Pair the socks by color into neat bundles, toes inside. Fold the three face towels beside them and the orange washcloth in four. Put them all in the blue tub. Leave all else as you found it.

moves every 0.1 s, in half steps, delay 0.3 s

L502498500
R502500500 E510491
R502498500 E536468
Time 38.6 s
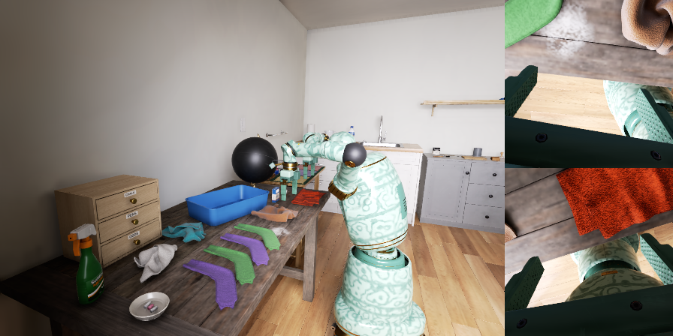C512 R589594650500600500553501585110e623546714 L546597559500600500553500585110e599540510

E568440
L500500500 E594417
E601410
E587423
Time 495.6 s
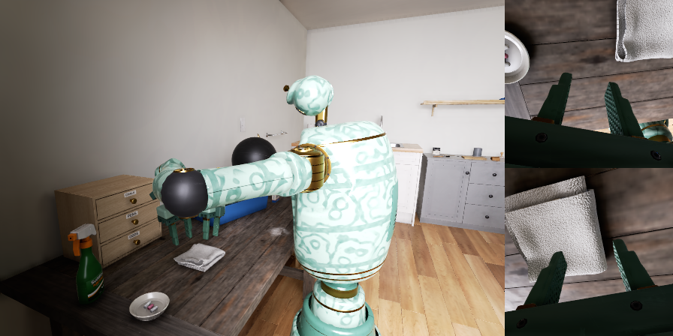C512 R461622501491598483547519586054e523577554 L448600452506599513566486574039e471539378

R500534500
R502524499
R502512499
hold
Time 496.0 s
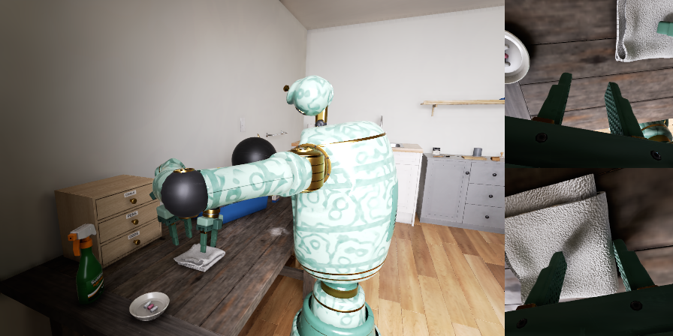C512 R460632499491598483547519586054e524581550 L448600452506599513566486574039e471539378

hold
R500504500500500500496
hold
R502504499502500499496
R503504501502500499496
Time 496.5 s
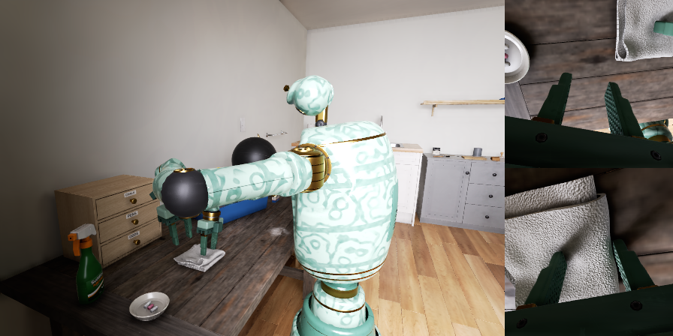C512 R460633499490598483547520586054e525581550 L448600452506599513566486574039e471539378

hold
hold
R501502502500500500496
hold
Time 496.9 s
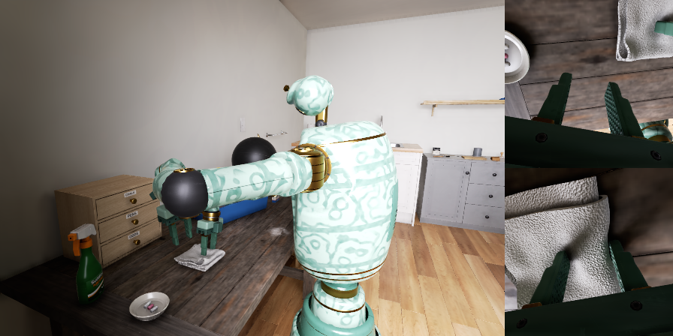C512 R460634499490598483547520586047e525581549 L448600452506599513566486574039e471539378

R501504502502500499496
hold
R504504503502500499497
hold
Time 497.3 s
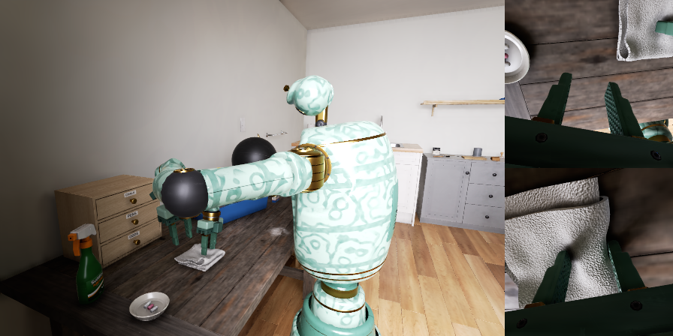C512 R460633499490598482547520586040e525581549 L448600452506599513566486574039e471539378

hold
R501504502502500499496
hold
R502504504501500497496
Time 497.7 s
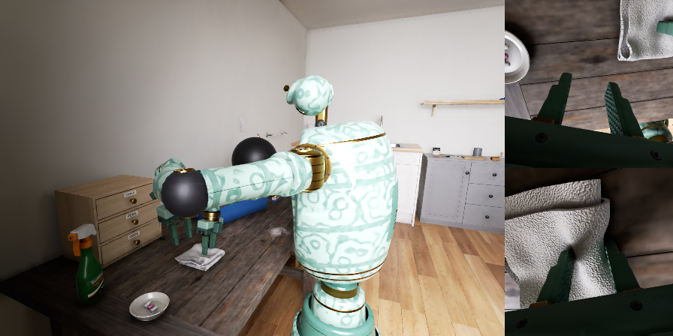C512 R460633499490598483547520586037e525581550 L448600452506599513566486574039e471539378

hold
R502504504502500499500
R501504502502500499496
hold
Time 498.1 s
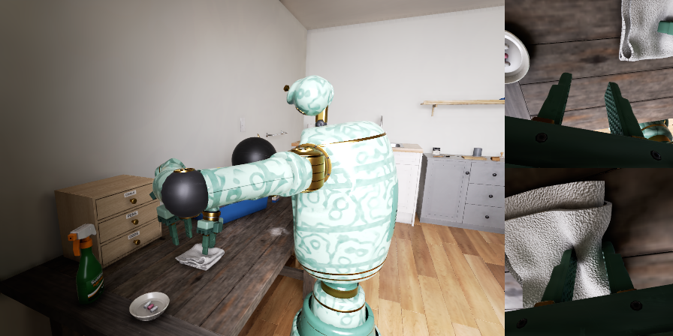C512 R460633499491598482547520586030e525581549 L448600452506599513566486574039e471539378

R502504504502500499496
hold
hold
R501504502500500500496
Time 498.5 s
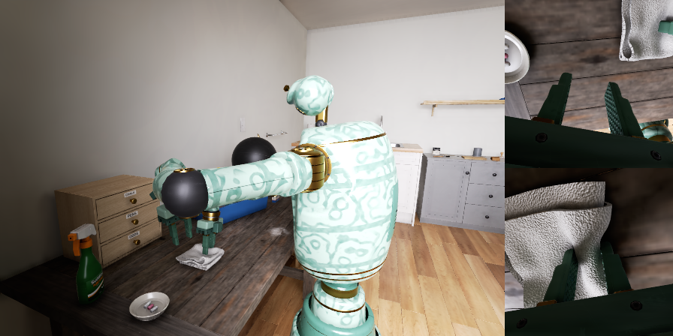C512 R460633499491598483547520586025e525581549 L448600452506599513566486574039e471539378

R501504502500500500496
R503506501502500499496
hold
hold
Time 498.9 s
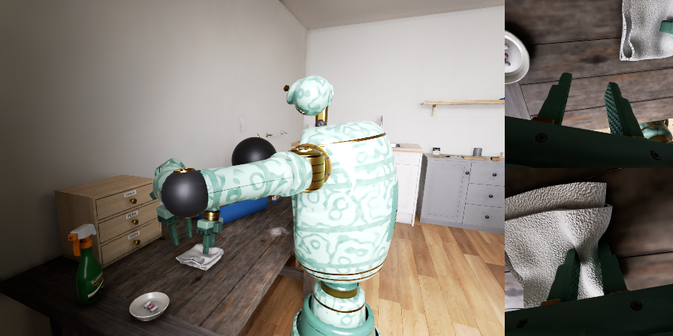C512 R460633499490598482547520586022e525581550 L448600452506599513566486574039e471539378

hold
R501506502500500500496
hold
R503506501502500499496
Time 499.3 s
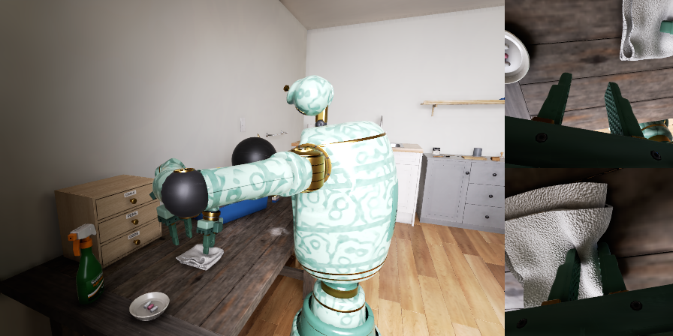C512 R460633499490598483547520586020e525581549 L448600452506599513566486574039e471539378

hold
R501506502499500498496
hold
R503506501502502499505
